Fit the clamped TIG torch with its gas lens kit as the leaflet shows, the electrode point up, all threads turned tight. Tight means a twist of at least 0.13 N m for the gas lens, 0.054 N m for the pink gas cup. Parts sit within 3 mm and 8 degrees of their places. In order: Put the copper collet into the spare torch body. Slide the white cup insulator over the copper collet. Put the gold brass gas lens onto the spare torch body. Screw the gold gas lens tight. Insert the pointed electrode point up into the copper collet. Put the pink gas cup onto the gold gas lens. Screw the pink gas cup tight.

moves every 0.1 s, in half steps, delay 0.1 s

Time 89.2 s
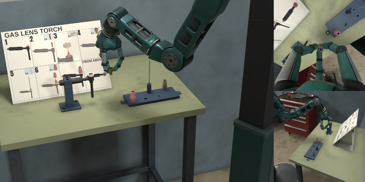C527 R470683660500600505565503424013t500487652i515509652m487508652e533649610

R440476498501488502500i482491490m517492491
R455482499501490502500i482491490m517492491
R470488500i482491490m517492491
R481492500500496500500i482491490m517492490
R489496500i482491490m517493490
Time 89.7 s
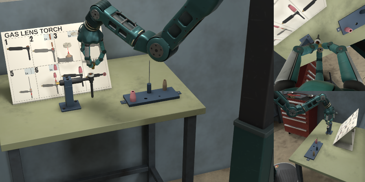C527 R455677660499600504573504431013t500487652i515509652m487508652e522642614

R494496500i482491490m517493490
Rt500510495i482491490m517493491
Ri482491490m517493491
R500500500i482491490m517493491
Ri482491490m517493491
Ri482491490m518493491
Ri482491490m518493491
